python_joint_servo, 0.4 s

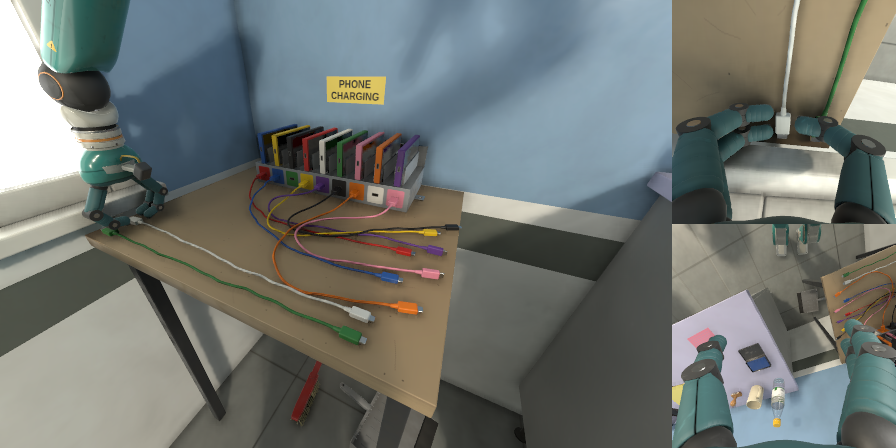R joints 117 52 -54 97 120 -115 -8, 362 -92 446, 0 0 -100, 0 100 0, 126, tips 0 -75 146, 12 74 147, -12 74 147. L joints 107 60 147 100 -101 -37 -102, 181 639 7, -2 7 -100, -91 -40 -1, 21, tips 0 19 128, 12 -18 130, -12 -19 130. Torso joints 476. Base. Head 46 31. Camera 171 64 252, 60 62 -52, 72 -70 0
right.servo_j([2.050, 0.908, -0.937, 1.692, 2.099, -2.012, -0.132])
right.gripper.move(0.126)
right.move_thumb(0.000, -0.075, 0.146)
right.move_index(0.012, 0.074, 0.147)
right.move_middle(-0.012, 0.074, 0.147)
left.servo_j([1.864, 1.039, 2.562, 1.750, -1.760, -0.644, -1.779])
left.gripper.move(0.021)
left.move_thumb(0.000, 0.019, 0.128)
left.move_index(0.012, -0.018, 0.130)
left.move_middle(-0.012, -0.019, 0.130)
torso.move(0.476)
base.move(0.000, 0.000, 0.000)
head.move(0.802, 0.542)

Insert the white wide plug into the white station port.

right.servo_j([2.041, 0.906, -0.940, 1.691, 2.096, -2.009, -0.137])
left.servo_j([1.803, 0.994, 2.570, 1.707, -1.738, -0.688, -1.741])
left.gripper.move(0.023)
left.move_thumb(0.000, 0.021, 0.129)
left.move_index(0.012, -0.020, 0.130)
torso.move(0.478)
head.move(0.799, 0.541)
